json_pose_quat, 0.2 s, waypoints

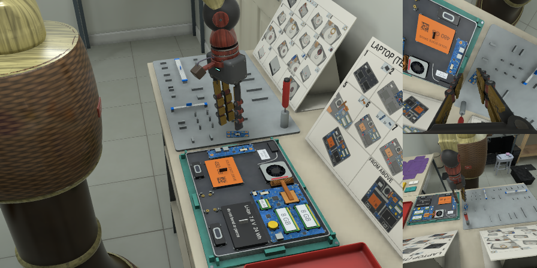R 533 -53 928, 8 0 -100, -52 86 -4, 36. Camera 384 -1005 1539, 6 82 -56, 99 -10 -5
{"arm": {"position": [0.533, -0.053, 0.928], "rotation": [0.039, -0.268, 0.963, -0.009], "gripper": 0.036}}

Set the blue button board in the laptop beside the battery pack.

{"arm": {"position": [0.543, -0.040, 0.927], "rotation": [0.054, -0.100, 0.994, 0.000]}}
